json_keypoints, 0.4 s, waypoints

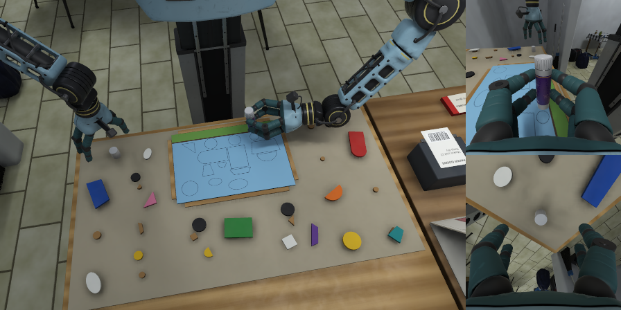R 185 -334 71, -3 -9 -100, 64 -77 5, 106, tips 19 -60 131, 19 62 132, -19 62 132, -19 -62 132. L 206 72 84, -17 -97 -17, -99 17 0, 16, tips 19 16 130, 19 -16 131, -19 -16 131, -19 16 130. Base. Camera 723 -53 805, -50 7 -86, 17 99 -2
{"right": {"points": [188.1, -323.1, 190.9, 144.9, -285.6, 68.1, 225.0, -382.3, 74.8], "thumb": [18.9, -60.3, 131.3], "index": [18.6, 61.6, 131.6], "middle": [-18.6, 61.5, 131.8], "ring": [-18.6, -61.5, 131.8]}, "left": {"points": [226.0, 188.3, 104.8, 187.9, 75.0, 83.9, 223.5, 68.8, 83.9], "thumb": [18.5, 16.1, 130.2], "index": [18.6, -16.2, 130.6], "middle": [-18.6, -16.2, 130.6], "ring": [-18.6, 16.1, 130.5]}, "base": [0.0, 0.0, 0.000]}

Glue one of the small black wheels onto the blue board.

{"right": {"points": [208.5, -320.5, 198.1, 176.7, -296.5, 76.3, 234.1, -365.8, 81.0], "thumb": [18.9, -40.6, 124.5], "index": [18.6, 43.2, 128.9], "middle": [-18.6, 44.0, 130.1], "ring": [-18.6, -44.0, 130.1]}, "left": {"points": [225.6, 188.0, 104.3, 195.3, 73.3, 83.4, 215.3, 69.8, 83.4], "thumb": [18.6, -5.3, 120.9], "index": [18.6, 20.9, 106.3], "middle": [-18.6, 21.6, 105.2], "ring": [-18.6, -19.7, 107.8]}, "base": [-0.4, 0.2, 0.000]}
